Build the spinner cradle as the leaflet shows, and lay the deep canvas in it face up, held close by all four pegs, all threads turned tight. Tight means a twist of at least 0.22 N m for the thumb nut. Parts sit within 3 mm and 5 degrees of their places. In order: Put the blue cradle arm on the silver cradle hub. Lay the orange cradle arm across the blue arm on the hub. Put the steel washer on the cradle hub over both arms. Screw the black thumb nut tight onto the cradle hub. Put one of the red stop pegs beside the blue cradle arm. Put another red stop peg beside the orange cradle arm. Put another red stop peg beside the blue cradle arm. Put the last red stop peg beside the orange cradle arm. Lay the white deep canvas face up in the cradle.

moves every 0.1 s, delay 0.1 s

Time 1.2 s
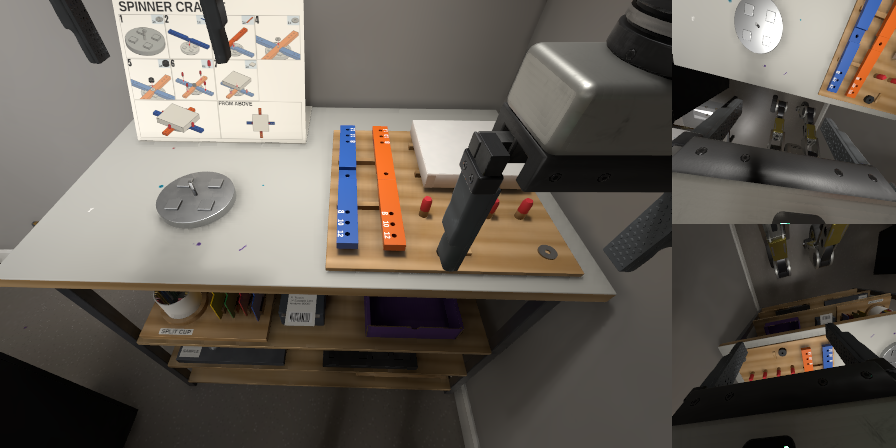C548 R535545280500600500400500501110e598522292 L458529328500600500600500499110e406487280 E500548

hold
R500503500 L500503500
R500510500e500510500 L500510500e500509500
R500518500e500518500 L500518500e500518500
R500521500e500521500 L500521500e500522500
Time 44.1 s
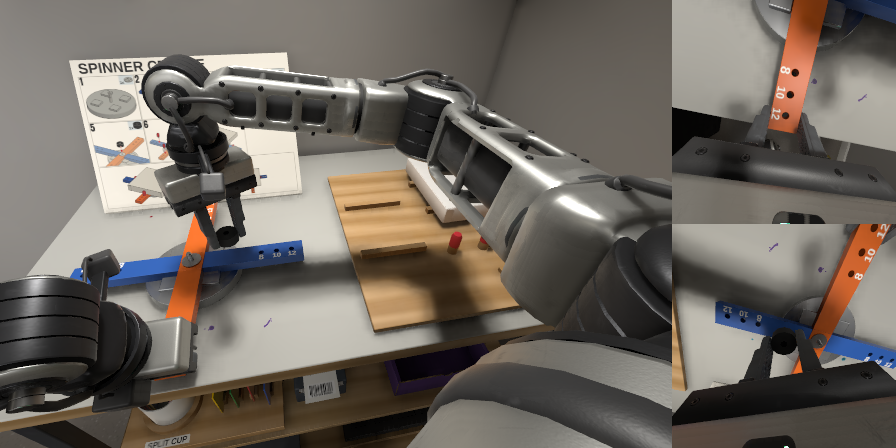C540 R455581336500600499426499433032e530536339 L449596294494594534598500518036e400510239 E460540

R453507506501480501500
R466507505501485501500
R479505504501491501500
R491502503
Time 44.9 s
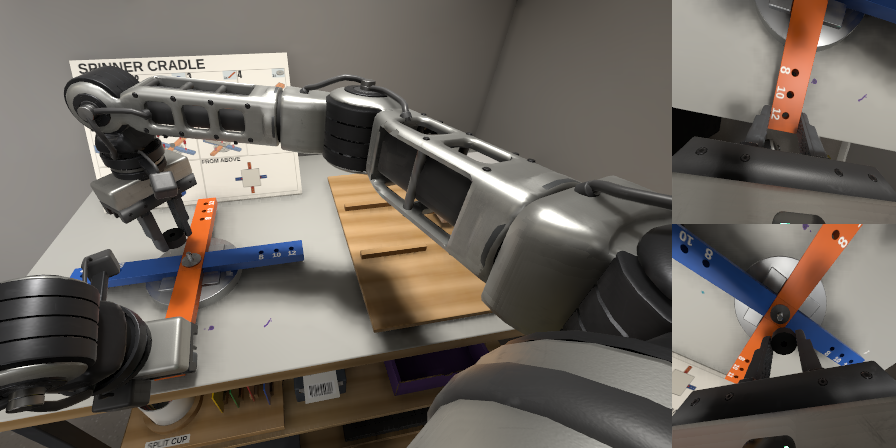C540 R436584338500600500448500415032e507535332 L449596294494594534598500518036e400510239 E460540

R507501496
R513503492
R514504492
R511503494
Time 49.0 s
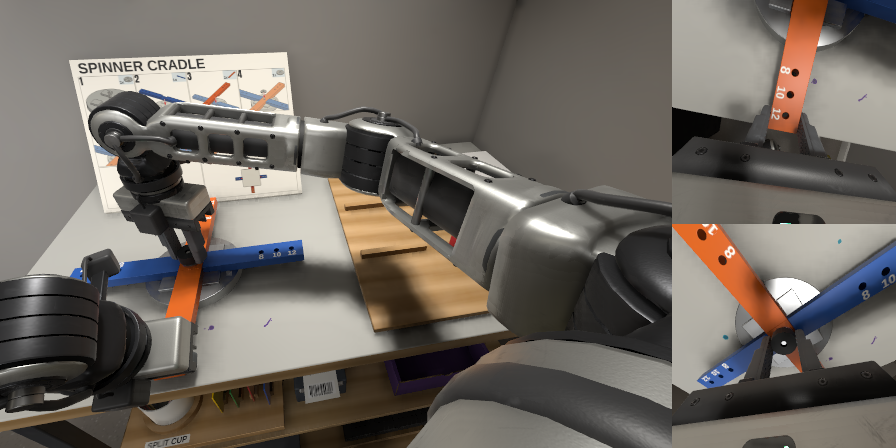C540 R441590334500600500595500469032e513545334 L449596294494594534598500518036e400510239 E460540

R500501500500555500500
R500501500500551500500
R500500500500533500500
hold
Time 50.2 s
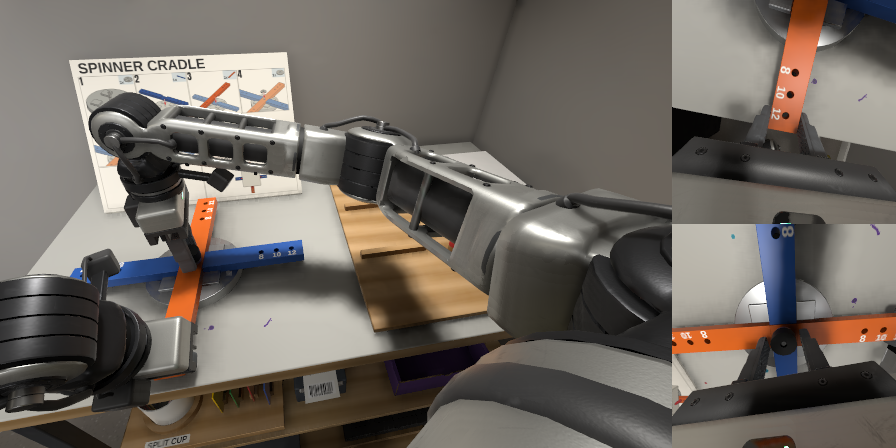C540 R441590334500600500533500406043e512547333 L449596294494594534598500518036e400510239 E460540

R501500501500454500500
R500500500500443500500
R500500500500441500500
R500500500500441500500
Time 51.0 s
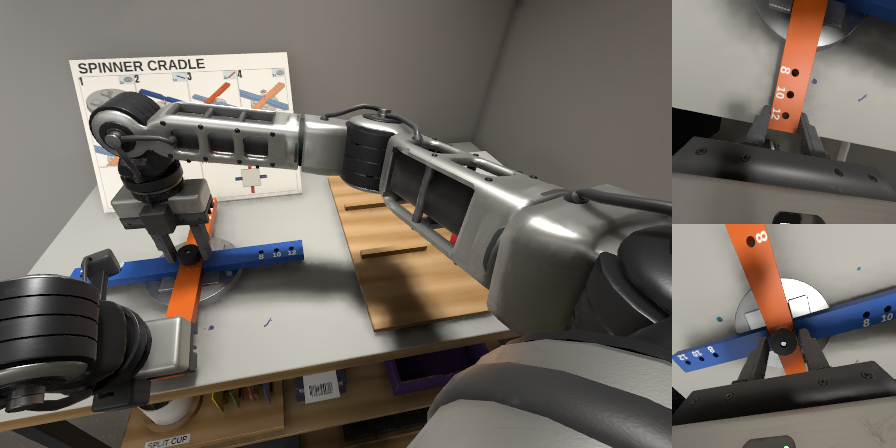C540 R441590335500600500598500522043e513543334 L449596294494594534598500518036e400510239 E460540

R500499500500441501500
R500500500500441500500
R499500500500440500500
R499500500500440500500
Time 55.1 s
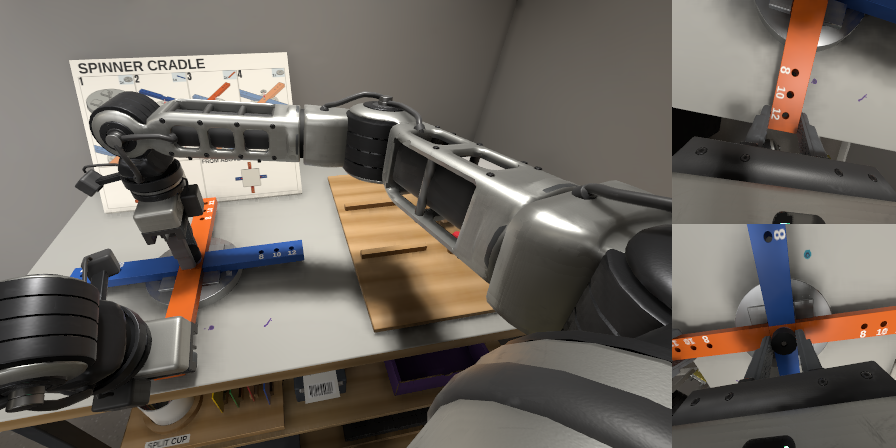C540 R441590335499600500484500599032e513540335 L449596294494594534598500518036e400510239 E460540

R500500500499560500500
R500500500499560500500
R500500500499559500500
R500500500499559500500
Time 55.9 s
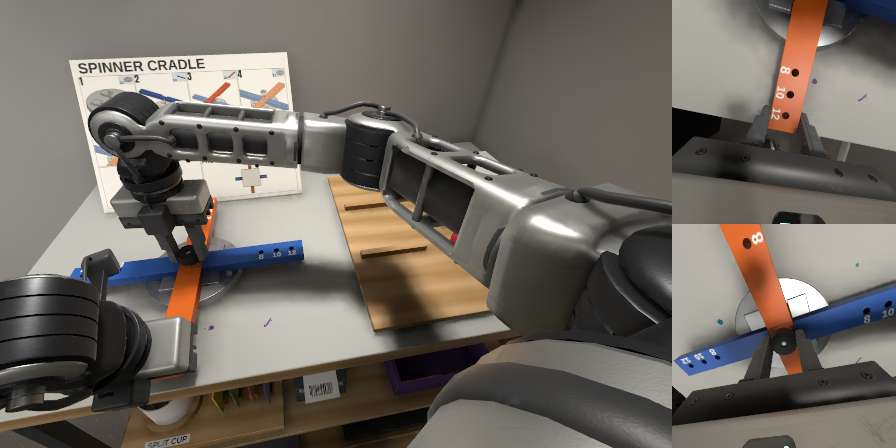C540 R441590335500600500600500496032e513543334 L449596294494594534598500518036e400510239 E460540

R500500500500559501500
R500500500500560501500
R500500500500556500500
R500500500500535500500
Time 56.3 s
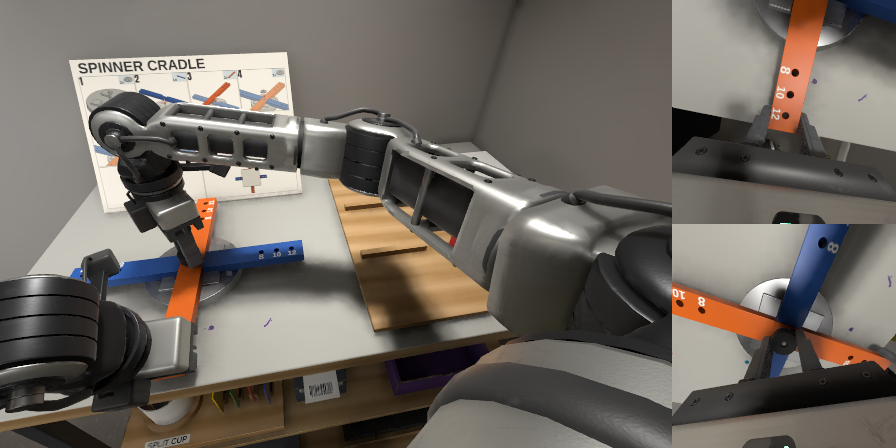C540 R441590335500600500560500420032e513545334 L449596294494594534598500518036e400510239 E460540

hold
hold
hold
R500500500500500501511
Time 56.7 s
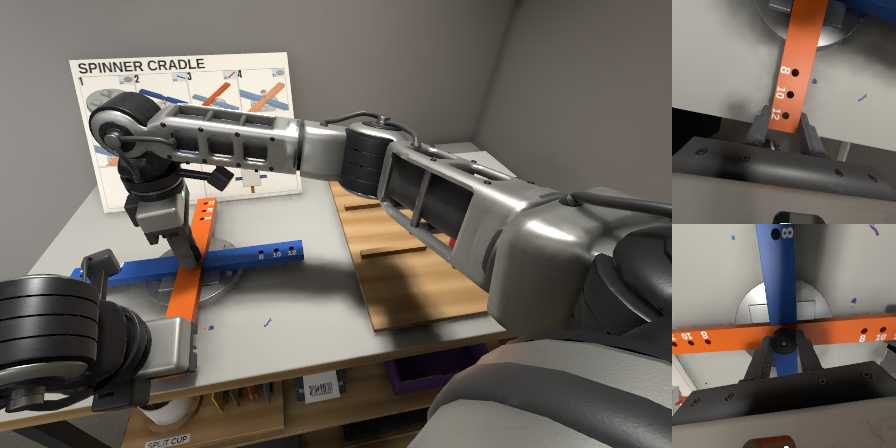C540 R441590335500600500533500405032e512546333 L449596294494594534598500518036e400510239 E460540

hold
R500500500500500500500
hold
hold
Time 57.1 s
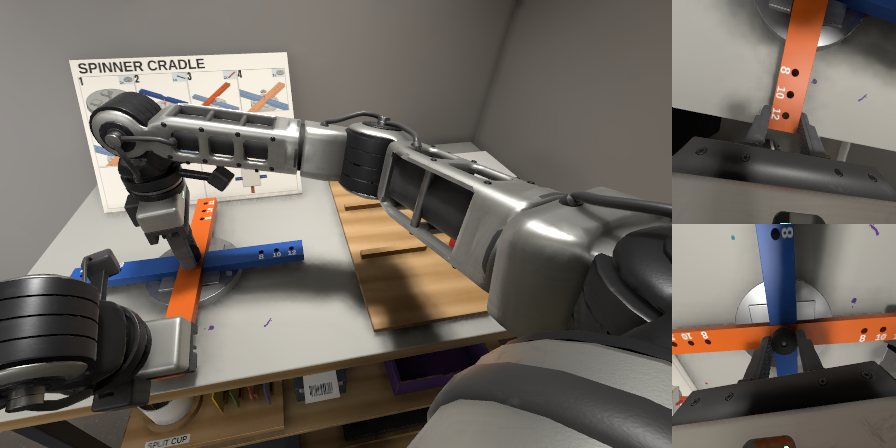C540 R441590335500600500533500405044e513546334 L449596294494594534598500518036e400510239 E460540

hold
R500500500500487500500
R500500500500463500500
R500500501500447500500
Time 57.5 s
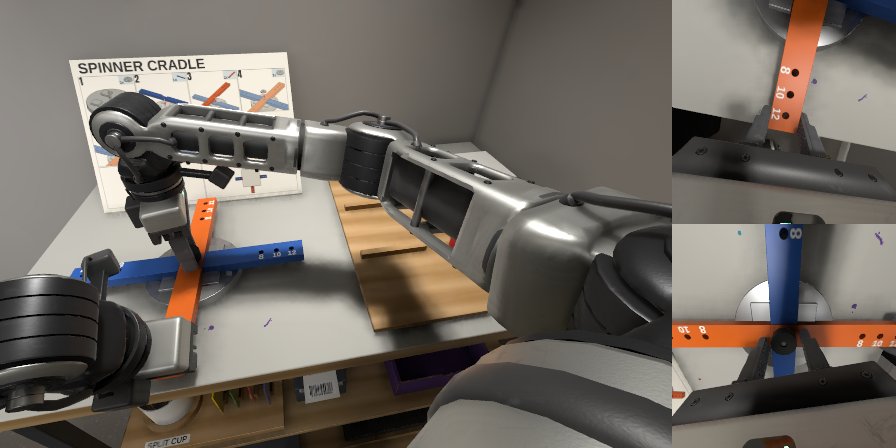C540 R441590334500600500547500411043e513546334 L449596294494594534598500518036e400510239 E460540

R500500500500442500500
R500500500500441500500
R500500500500441501500
R500500500500441501500
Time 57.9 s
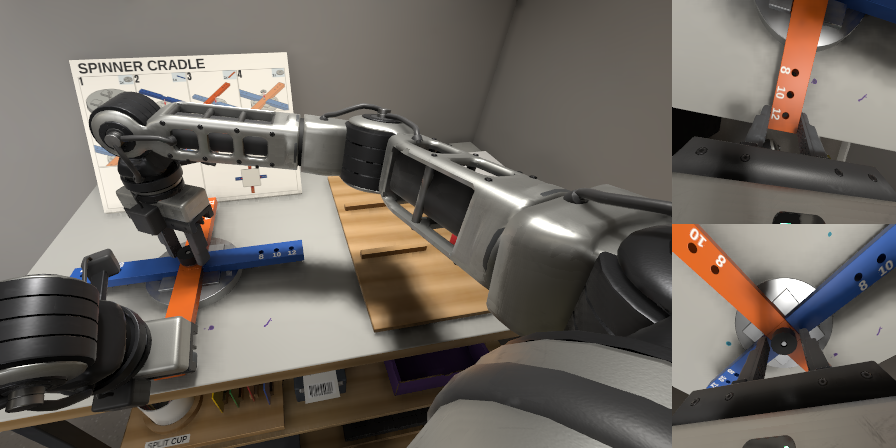C540 R441590335500600500598500478043e513544334 L449596294494594534598500518036e400510239 E460540

R500500500500441500500
R500500500500441500500
R500500500500441500500
R500500500500441500500
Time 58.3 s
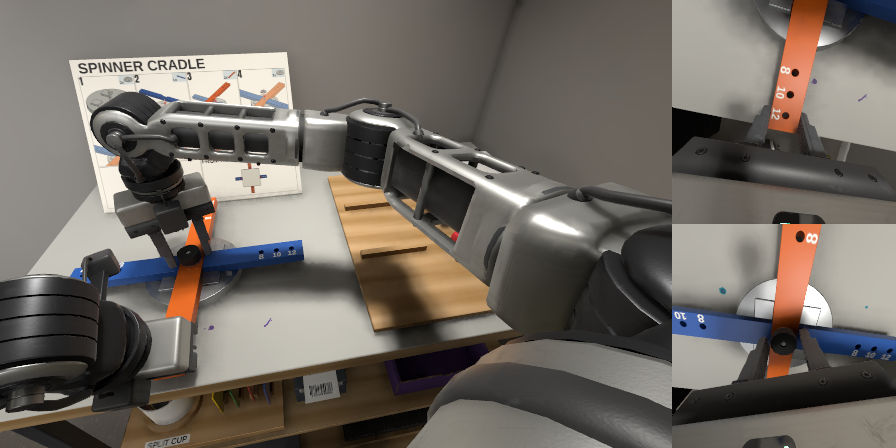C540 R441590335500600499585500553043e513542334 L449596294494594534598500518036e400510239 E460540

R500500500500441500500
R500500500500440501500
R500500500500440501500
R500500500500441500500
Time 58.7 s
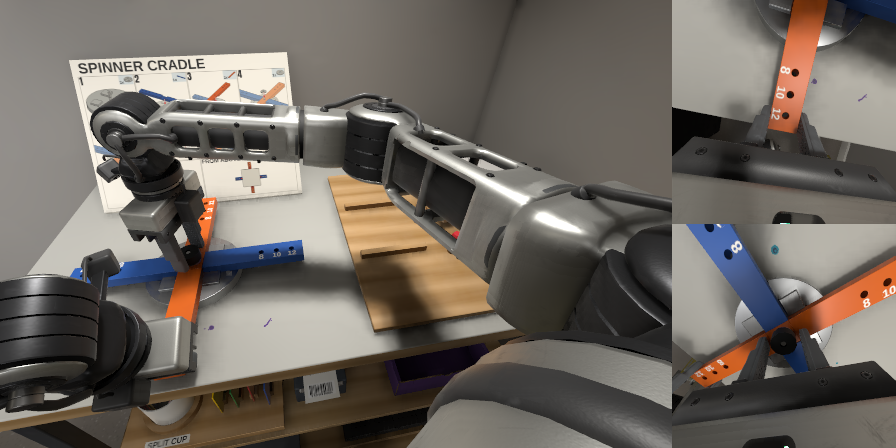C540 R441590335500600500501500600043e513541335 L449596294494594534598500518036e400510239 E460540

R500500500500441500500
R500500500500441500500
R500500500500441500500
R500500500500441501500
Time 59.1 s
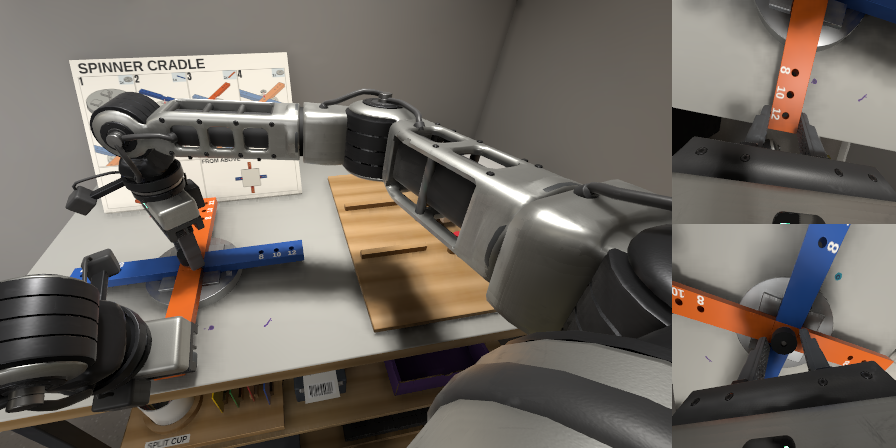C540 R441590335500600500431500572043e513539335 L449596294494594534598500518036e400510239 E460540

R500500500500441501500
R500500500500441500500
R500500500500441500500
R500500500500441500500
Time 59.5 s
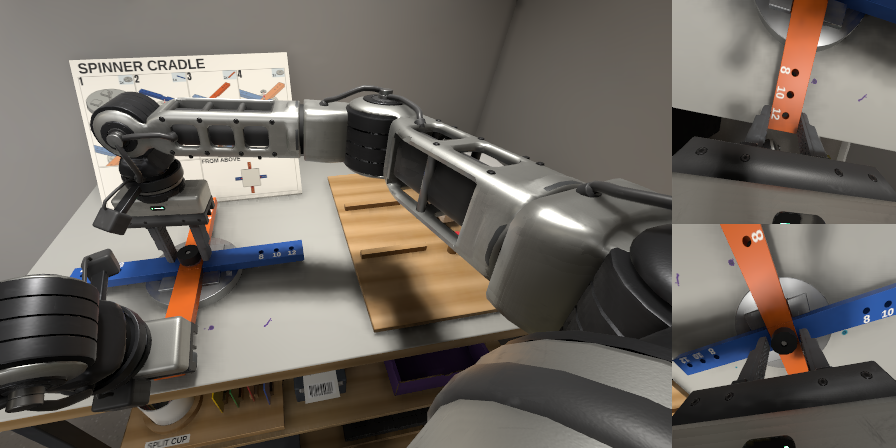C540 R441590335500600499402500482043e513538335 L449596294494594534598500518036e400510239 E460540

R500500500501441500500
R500500500501441500500
R500500500500441500500
R500500500500454500500
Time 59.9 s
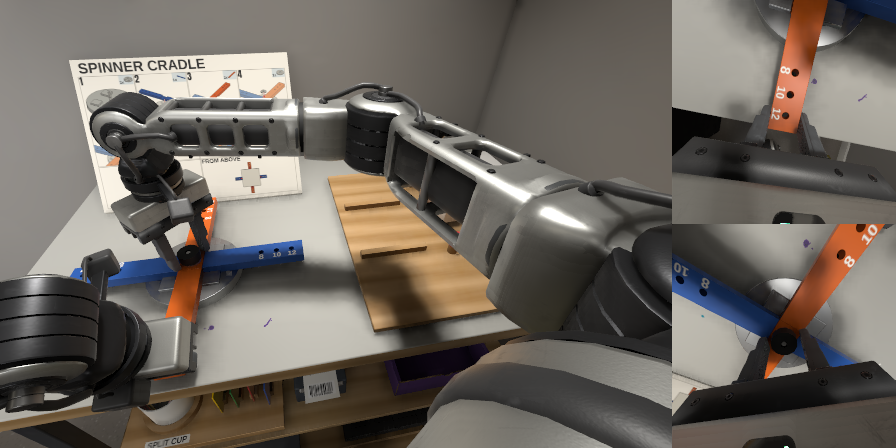C540 R441590334500600500443500418043e513538335 L449596294494594534598500518036e400510239 E460540

R500500500500478500500
hold
R500500501500500500500
hold
R500500500
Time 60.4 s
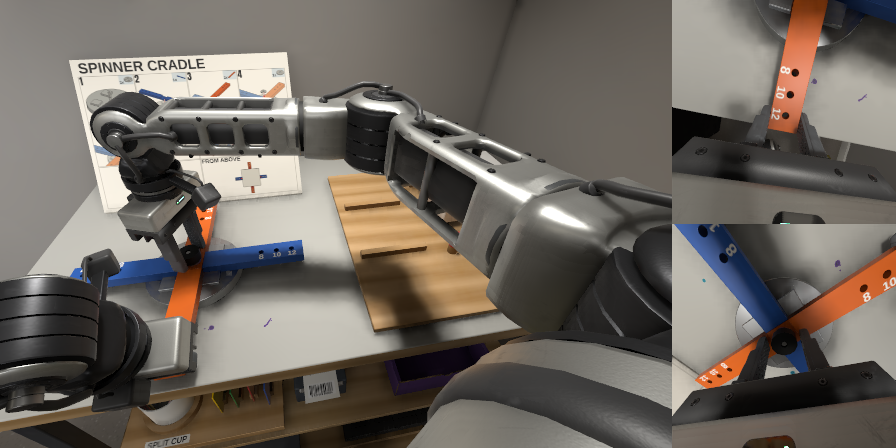C540 R441590335500600500481500402043e513537335 L449596294494594534598500518036e400510239 E460540

R500500500500500500480
hold
hold
hold
R500500500500513500500
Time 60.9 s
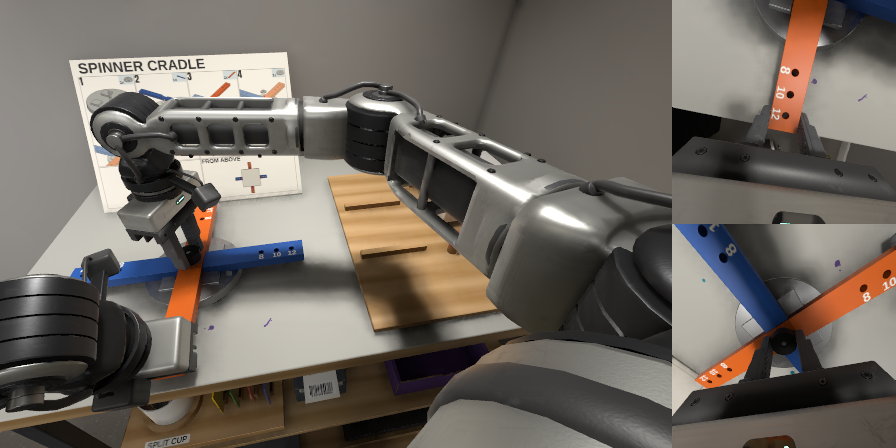C540 R441590335500600500481500402032e513537335 L449596294494594534598500518036e400510239 E460540

R500500500500537500500
R500500500500553500500
R500500500500558500500
R500500500500559500500
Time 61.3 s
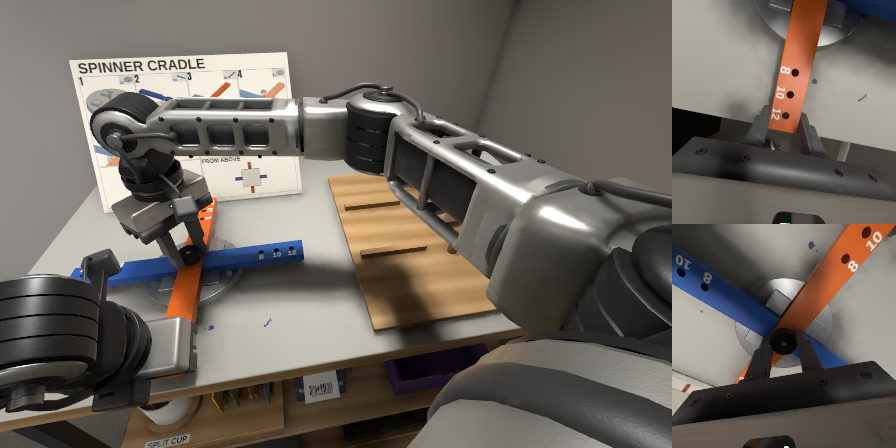C540 R441590334500600500439500421032e513538335 L449596294494594534598500518036e400510239 E460540

R500500500500559500500
R500500500499559500500
R500500500499560500500
R500500500500560500500
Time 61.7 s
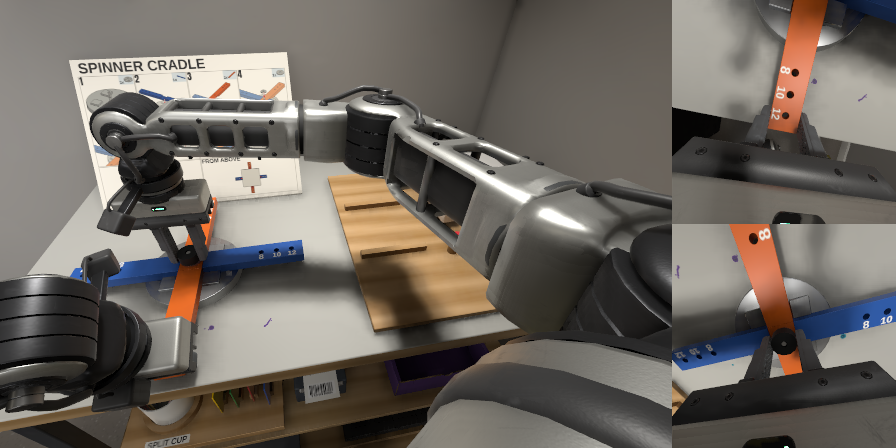C540 R441590334500600500400500497032e513539335 L449596294494594534598500518036e400510239 E460540

R500500500500559500500
R500500500499559500500
R500500500500559500500
R500500500500559500500
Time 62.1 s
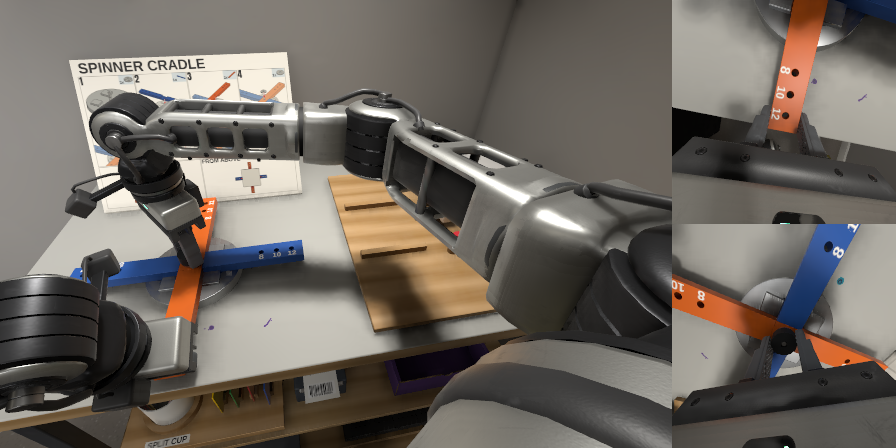C540 R441590334500600500435500576032e513539335 L449596294494594534598500518036e400510239 E460540

R500500500499559500500
R500500500500559500500
R501500500500559500500
R501500500500559500500
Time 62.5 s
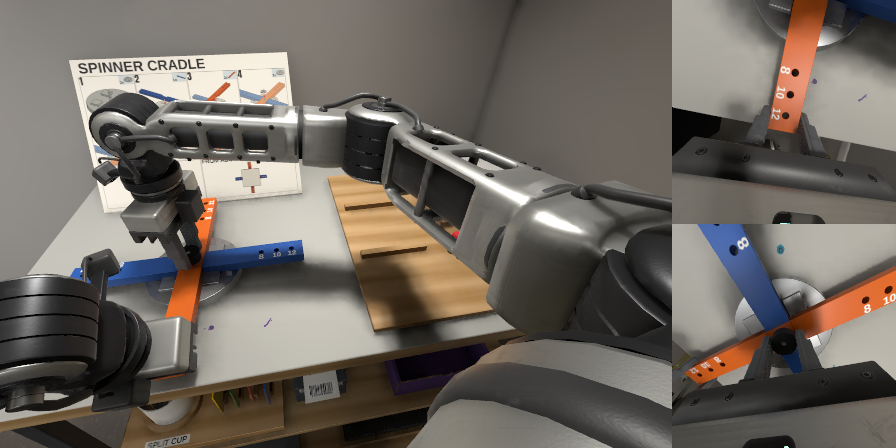C540 R441590335500600500517500599032e513541334 L449596294494594534598500518036e400510239 E460540

R500500500500559500500
R500500500500559500500
R500500500500559500500
R500500500500560500500
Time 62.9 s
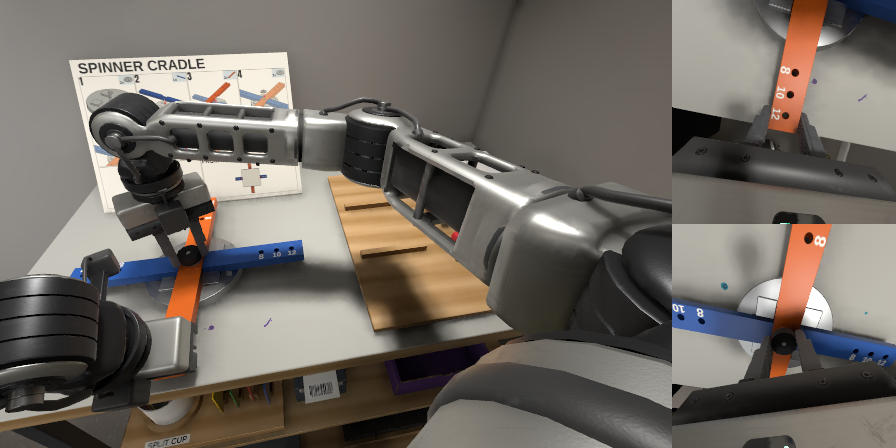C540 R441590335500600500581500559032e513542334 L449596294494594534598500518036e400510239 E460540

R500500500500560500500
R500500500500559500500
R500500500500559500500e500509498
R500500500500559500500
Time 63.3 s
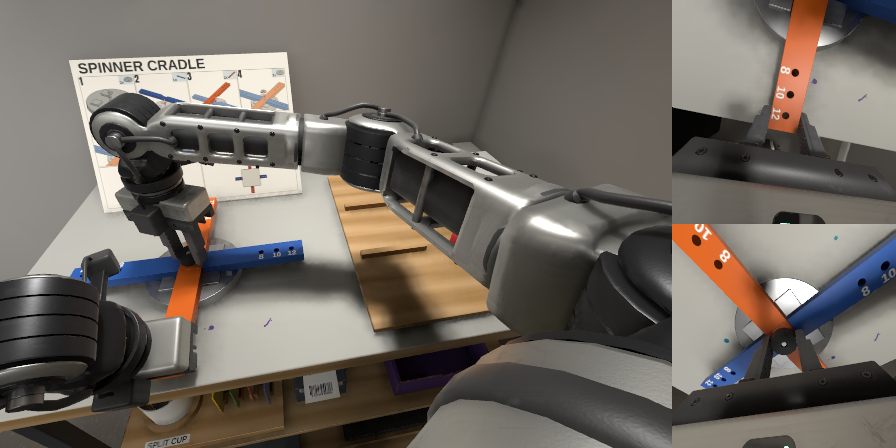C540 R441590335500600500593500463032e513544334 L449596294494594534598500518036e400510239 E460540

R500500500500559500500
R500500500500546500500
R500500500500522500500
R500500500500506500500
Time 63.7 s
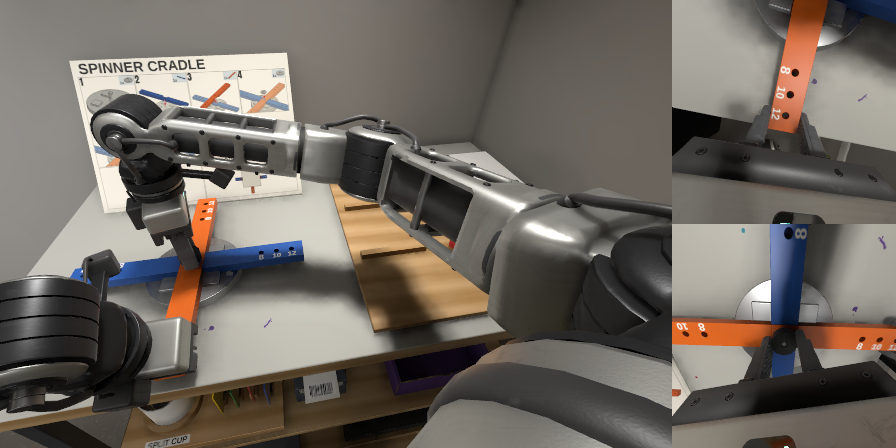C540 R441590335500600500543500410032e512547333 L449597294494594534598500518036e400510239 E460540

hold
hold
R500500500500500500511
hold
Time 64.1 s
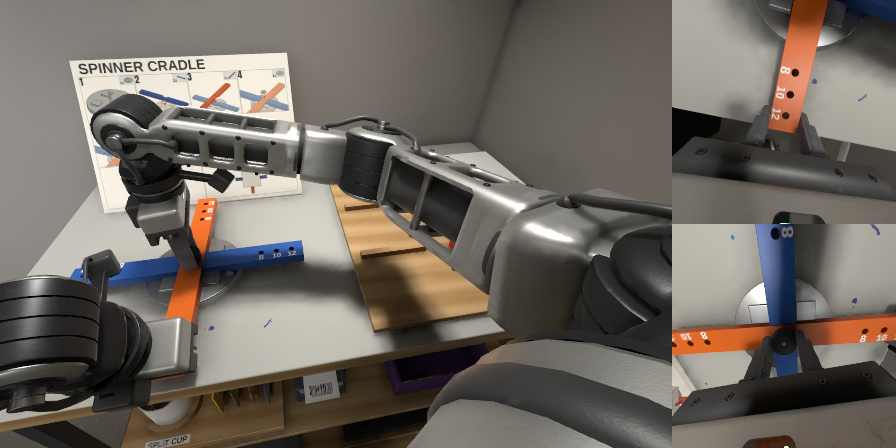C540 R441590335500600500533500405032e512547333 L449597294494594534598500518036e400510239 E460540

hold
hold
R500500500500486500500
R500500500500463500500
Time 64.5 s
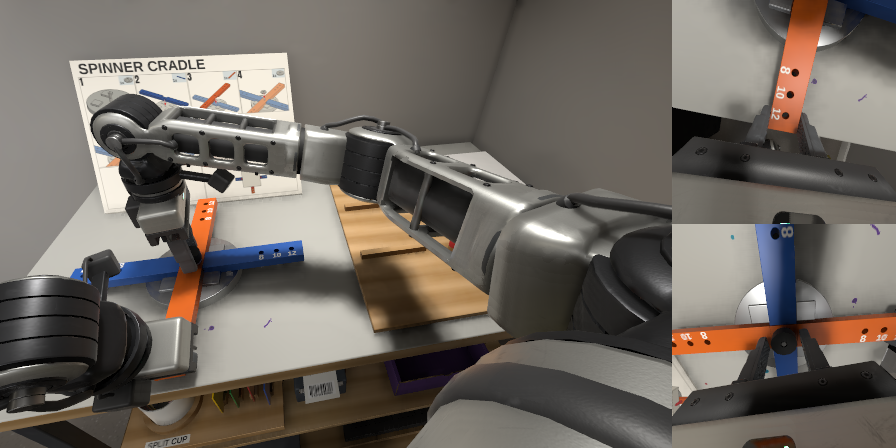C540 R441590335500600500532500405043e512547333 L449597294494594534598500518036e400510239 E460540

R500500500500447500500
R500500500500442500500
R500500501500441501500
R500500500500441500500
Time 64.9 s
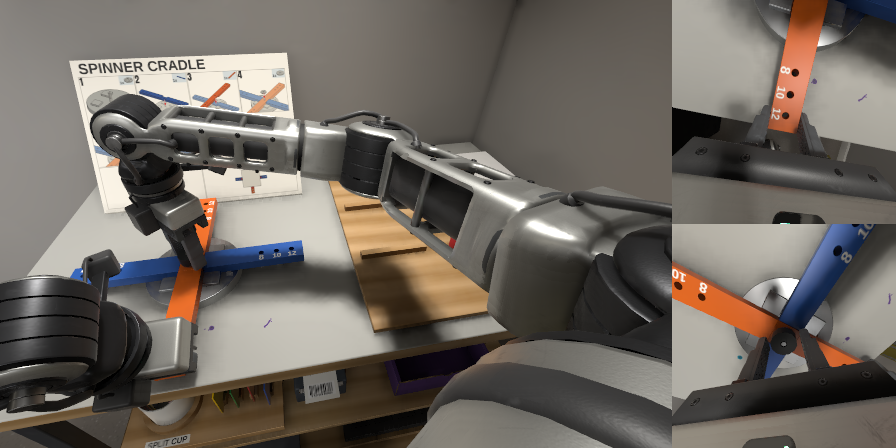C540 R441590334500600500579500439043e513545334 L449597294494594534598500518036e400510239 E460540

R500500500500441500500
R500500500500441500500
R500500500500441500500
R500499500500441501500
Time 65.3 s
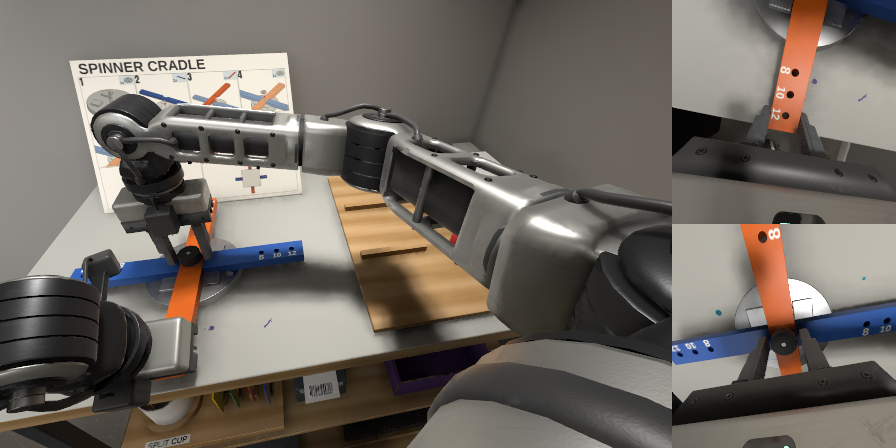C540 R441590335500600500594500533043e513543334 L449597294494594534598500518036e400510239 E460540

R500500500500441501500
R500500500500441500500
R500500500500441500500
R500500500500441500500
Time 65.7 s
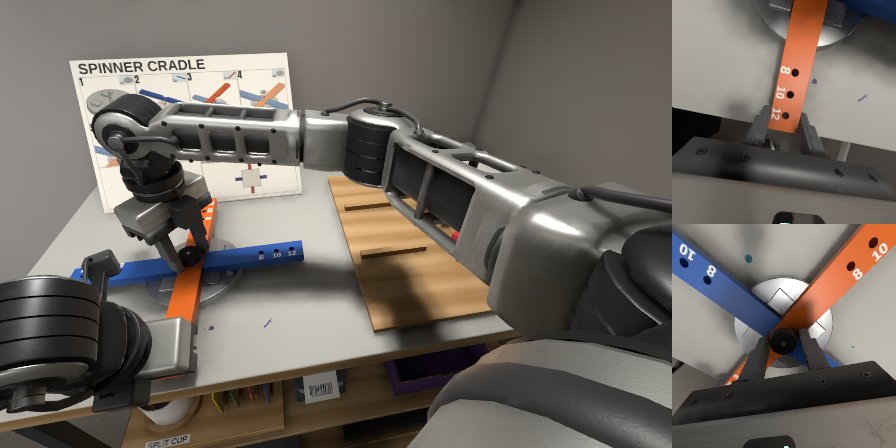C540 R441590335500600500534500594043e513542334 L449597294494594534598500518036e400510239 E460540

R500500500500441500500
R500500500500441500500
R500500500500441501500
R500500500500441501500
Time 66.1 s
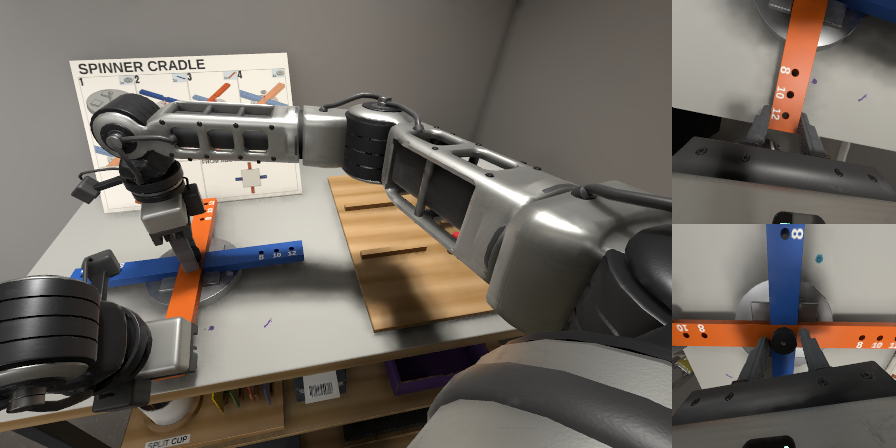C540 R441590335500600500449500586043e513540335 L449597294494594534598500518036e400510239 E460540

R500500500500441500500
R500500500500441500500
R500500500500440500500
R500500500501441500500
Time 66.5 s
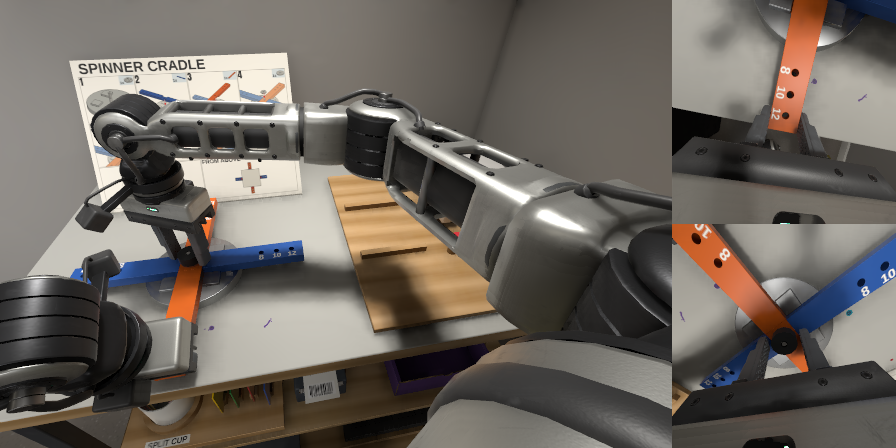C540 R441590334500600499401500515043e513539335 L449597294494594534598500518036e400510239 E460540

R500500500500441500500
R500500500500441500500
R500500500500441500500
R500500500500441500500
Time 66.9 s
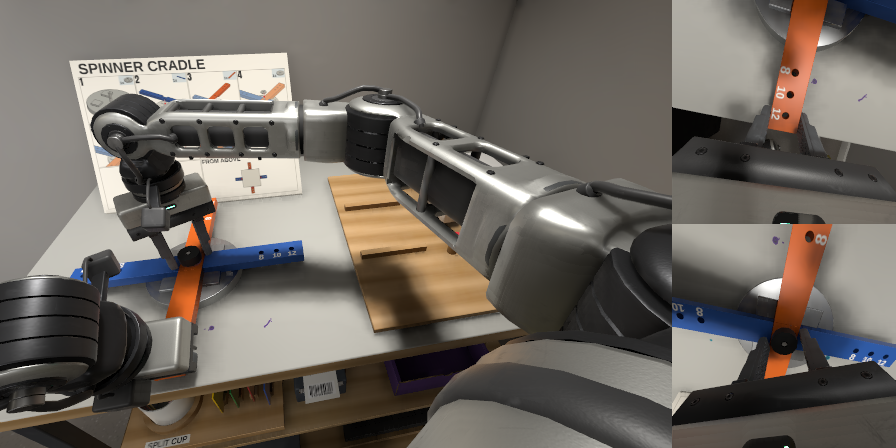C540 R441590335500600500426500433043e513538335 L449597294494594534598500518036e400510239 E460540

R500500500500454500500
R500500500500477500500
hold
hold
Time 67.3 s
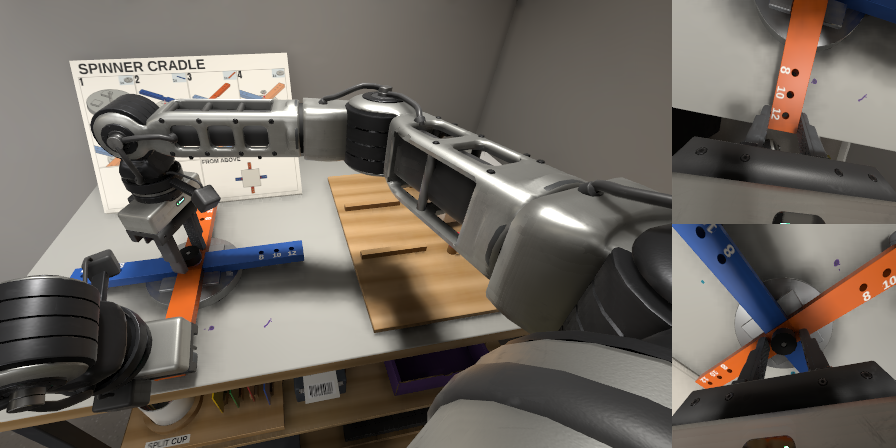C540 R441590334500600500480500402043e513538335 L449597294494594534598500518036e400510239 E460540

R500500501500501500480
hold
R500500500
hold
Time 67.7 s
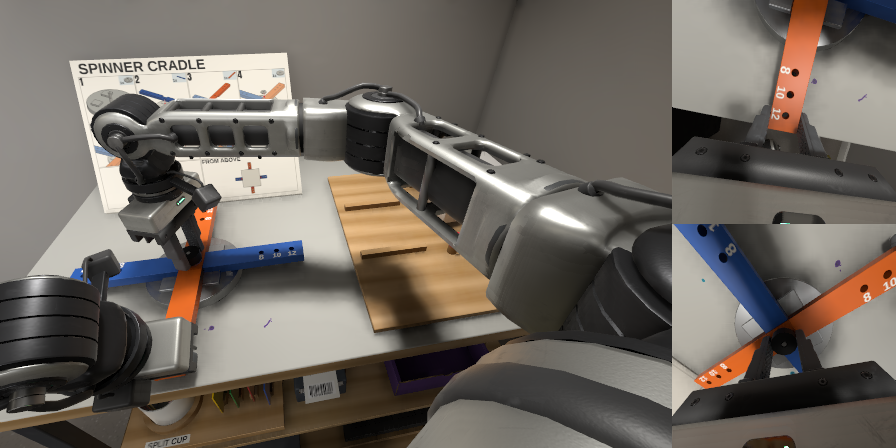C540 R441590335500600499481499402032e513538335 L449597294494594534598500518036e400510239 E460540

R500500500500504500500
R500500500500524500500
R500500500500547500500
R500500500500557500500
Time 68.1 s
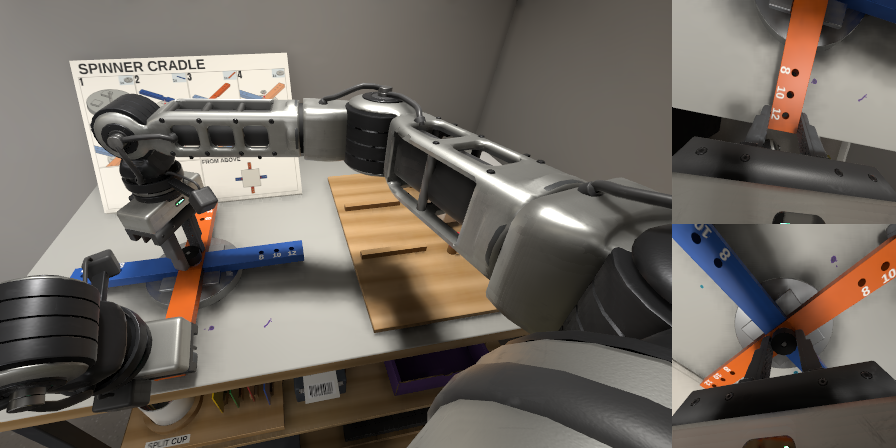C540 R441590335500600499467499406032e513538335 L449597294494594534598500518036e400510239 E460540

R500500500500559500500
R500500500500559500500
R500500500500559500500
R500500500500559500500
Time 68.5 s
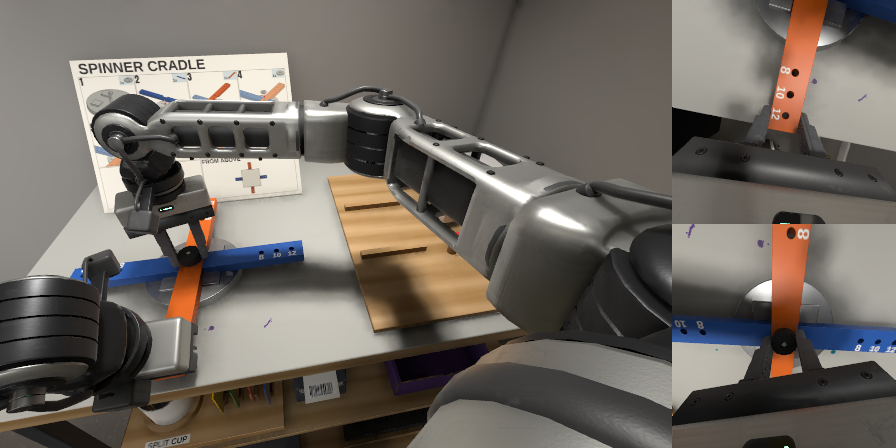C540 R441590334500600500411499455032e514539335 L449597294494594534598500518036e400510239 E460540

R500500500500560500500
R500500500500560500500
R500500500499559500500
R500500500499559500500
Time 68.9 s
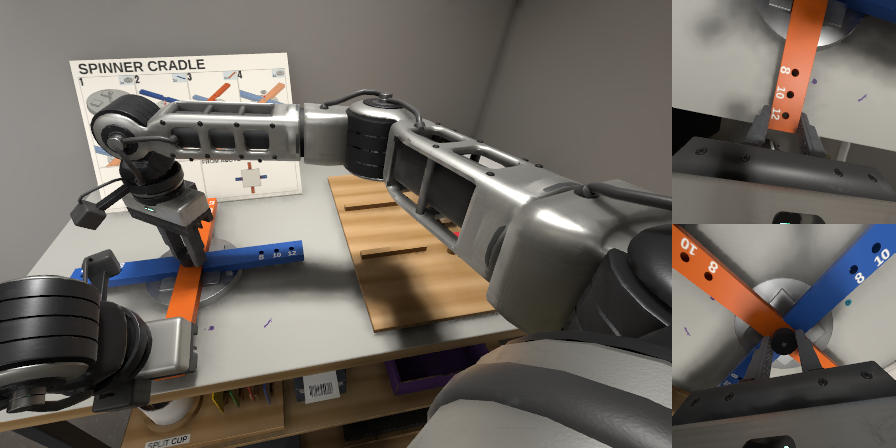C540 R441590334500600500414499551032e513540335 L449597294494594534598500518036e400510239 E460540

R500500500499559500500
R501500500499559500500
R501500500499559500500
R501500500499560500500
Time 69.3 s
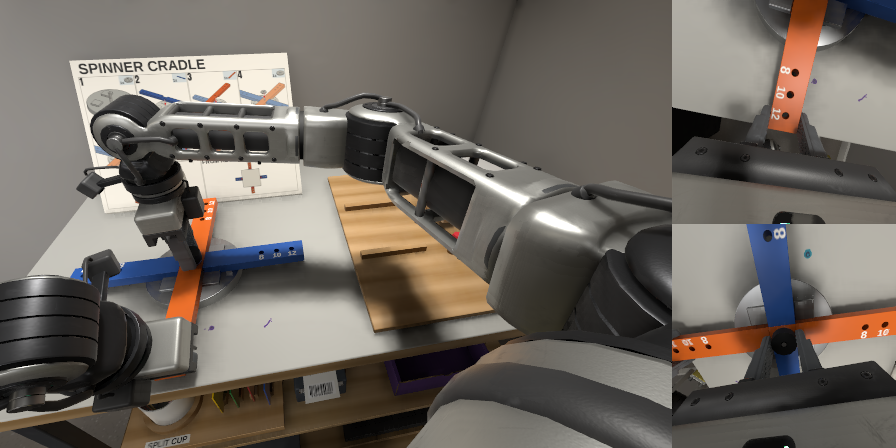C540 R441590335500600500473500596032e513541335 L449597294494594534598500518036e400510239 E460540

R500500500499560500500
R500500500499559500500
R500500500499559500500
R500500500499559501500
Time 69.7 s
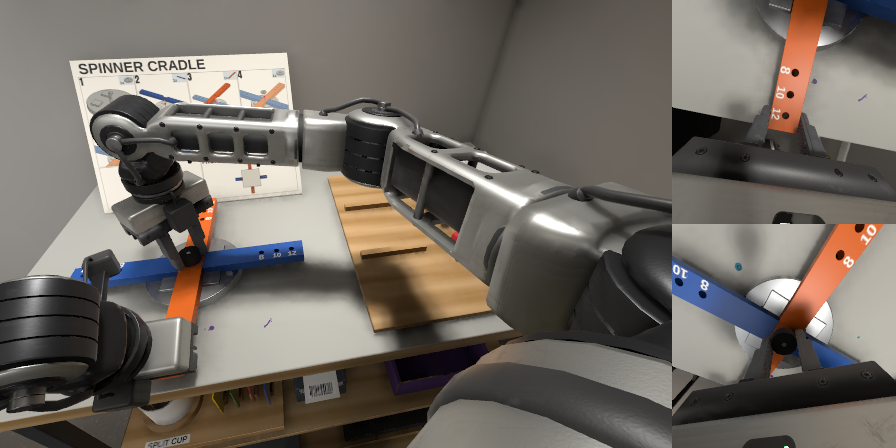C540 R441591335500600500558500581032e513542334 L449597294494594534598500518036e400510239 E460540

R500500500499559501500
R500500500500560501500
R500500500500560501500
R500500500500559501500
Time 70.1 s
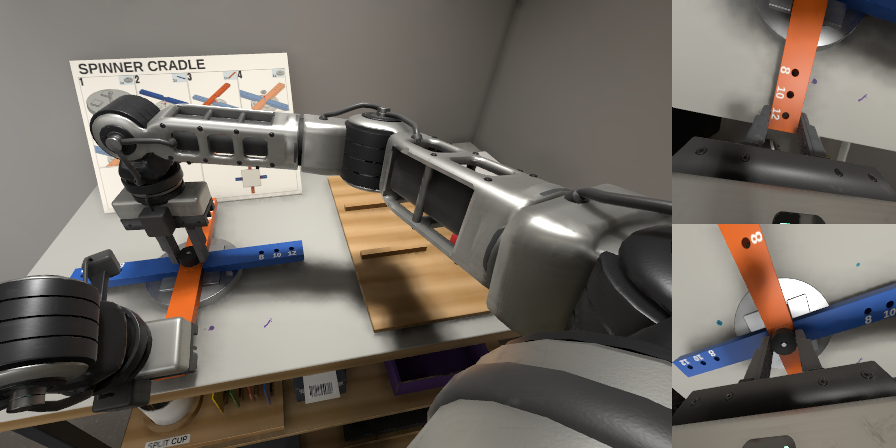C540 R441591335500600500600500495032e513543334 L449597294494594534598500518036e400510239 E460540

R500500500500559501500
R500500500500559501500
R500500500500555501500
R500500500500535501500
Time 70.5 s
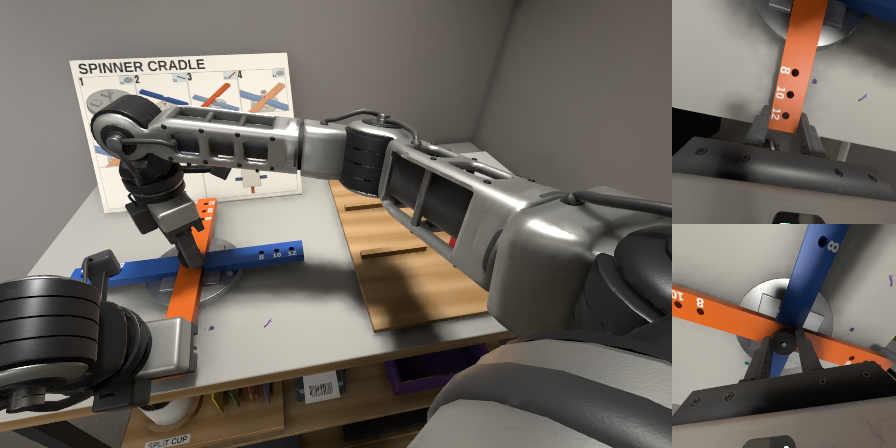C540 R441591335500600500560499420032e513545334 L449597294494594534598500518036e400510239 E460540

hold
hold
hold
R500500500500500500511
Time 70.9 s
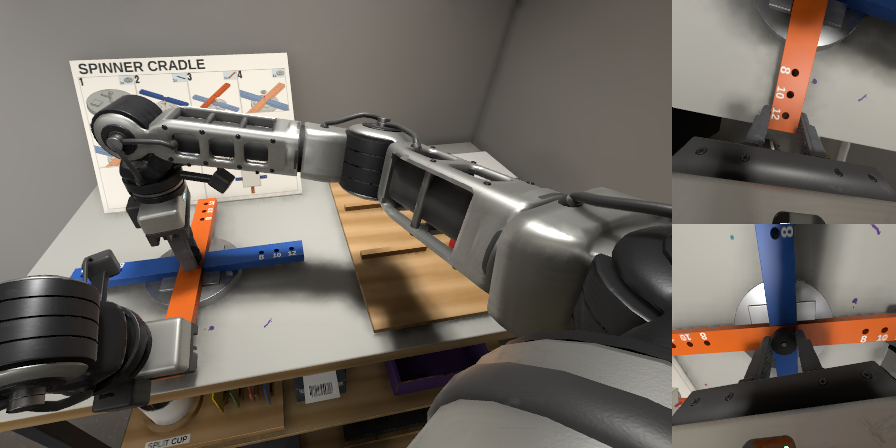C540 R441591335500600499532499405032e513546333 L449597294494594534598500518036e400510239 E460540

hold
hold
hold
R500500500500488501500
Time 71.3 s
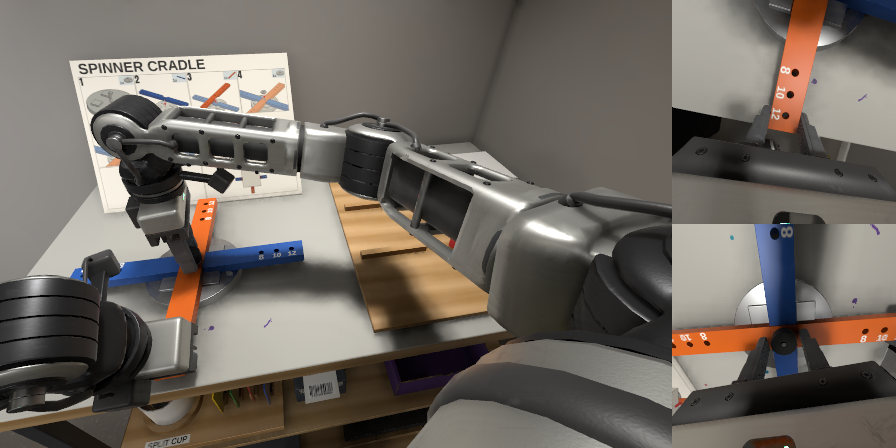C540 R441591335500600499532499405043e512546333 L449597294494594534598500518036e400510239 E460540

R500500500500466501500
R500500500500451500500
R500500500501447500500
R500500500500446500500
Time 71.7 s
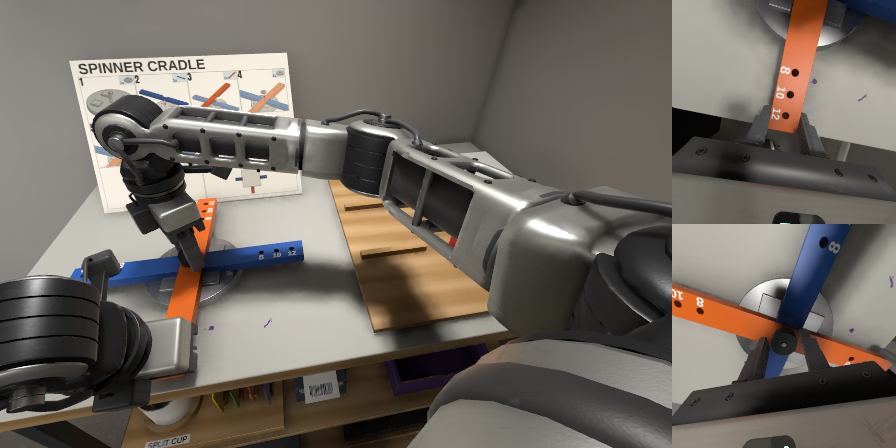C540 R441591335500600500576500435043e513545334 L449597294494594534598500518036e400510239 E460540

R500500500500446500500
R500500500500446500500
R500500500500445500500
R500500500500445500500
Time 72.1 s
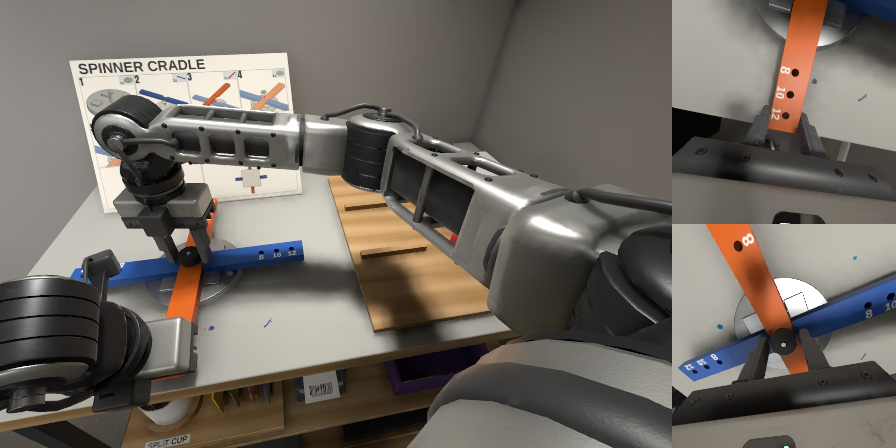C540 R441591335500600500600500510043e513543334 L449597294494594534598500518036e400510239 E460540

R500500500500446500500
R500500500500446501500
R500500500500446501500
R500500500500446500500
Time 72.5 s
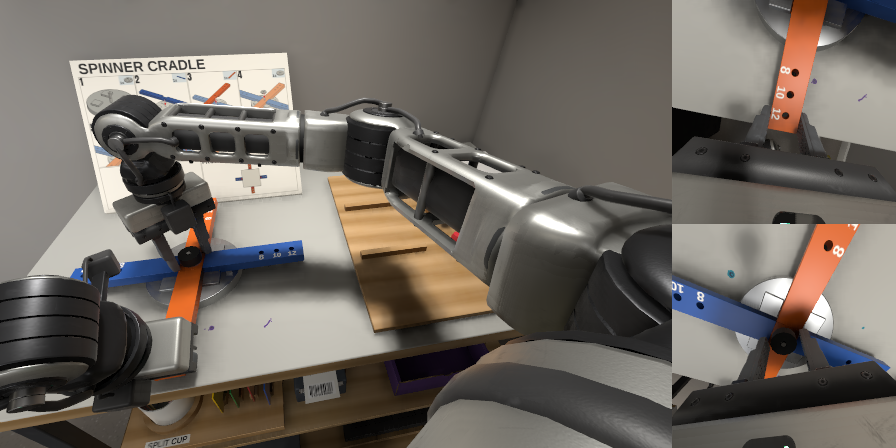C540 R441591335500600500561501579043e513542334 L449597294494594534598500518036e400510239 E460540

R500500500500446500500
R500500500500446500500
R500500500500445500500
R500500500500445500500
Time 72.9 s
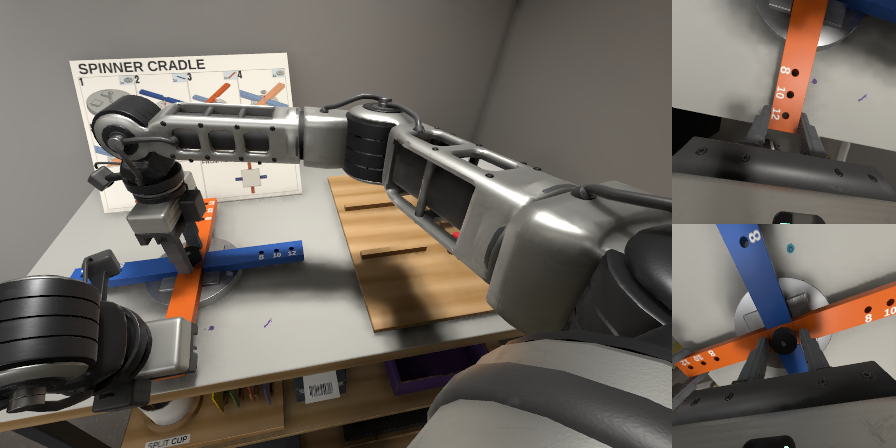C540 R441591335500600500484500599043e513541335 L449597294494594534598500518036e400510239 E460540

R500500500500446501500
R500500500500458501500
R500500500500480500500
hold
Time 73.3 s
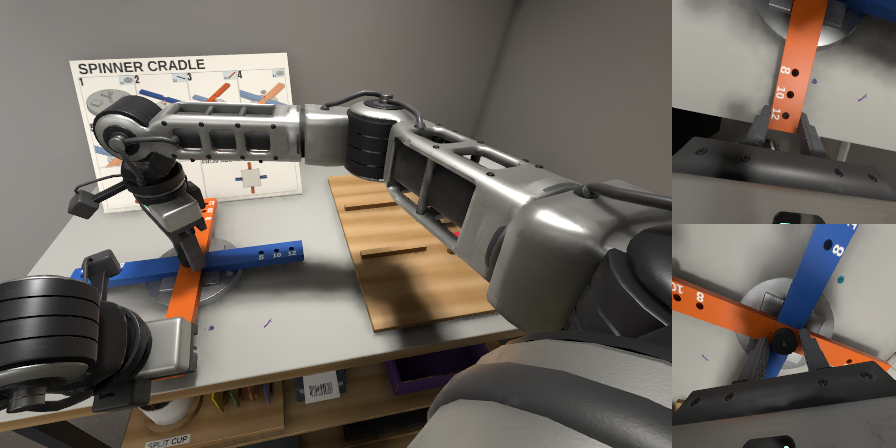C540 R441591334499600500428500569043e514540335 L449597294494594534598500518036e400510239 E460540

hold
R500500501500500500480
hold
R500500500
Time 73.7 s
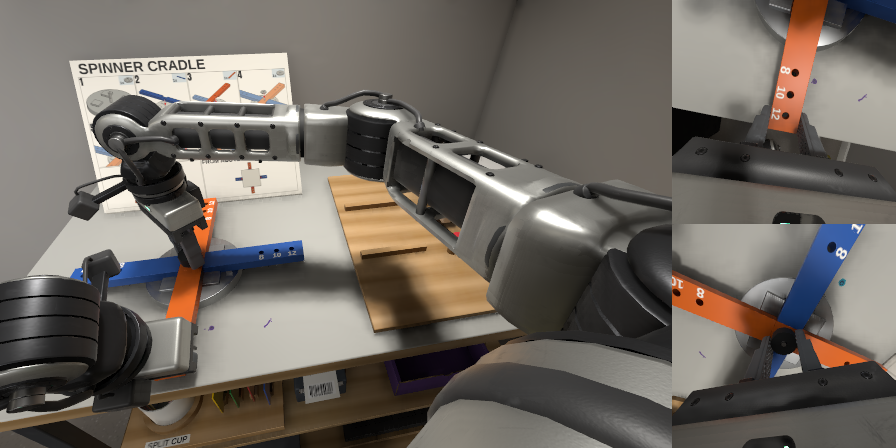C540 R441591335500600500425500566032e513540335 L449597294494594534598500518036e400510239 E460540

hold
R500500500500503500500
R500500500500519500500
R500500500500536500500
R500500500500543500500
